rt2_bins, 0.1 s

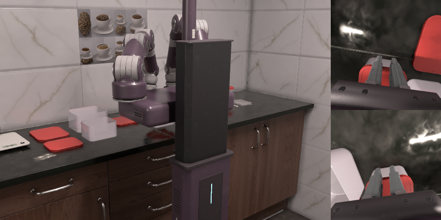R 426 -302 925, 0 -3 -100, -100 1 0, 20. L 426 -138 928, -1 13 -99, 100 -1 -1, 20. Base. Camera -1079 869 1411, 78 -58 -25, -60 -80 0

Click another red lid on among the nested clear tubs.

0 128 133 139 128 128 128 201 128 133 139 128 128 128 201 128 128 128
